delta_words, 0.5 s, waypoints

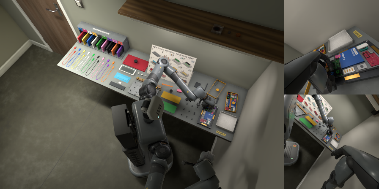R 235 1124 159, 1 97 -24, 50 21 84, 96, tips 17 -13 122, 29 106 123, 6 107 125, -18 107 121. L 416 1478 654, -3 100 -2, -98 -3 18, 5, tips 17 -29 108, 25 -58 109, 6 -44 69, -13 -41 62. Base. Camera 2304, -7 88 47, 100 8 0

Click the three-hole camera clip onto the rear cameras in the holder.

R right 1t500500500i500500500r500500500 L right 0 tipaway 0 open 5t500503500i500497500m500500499r500500499 B500500500
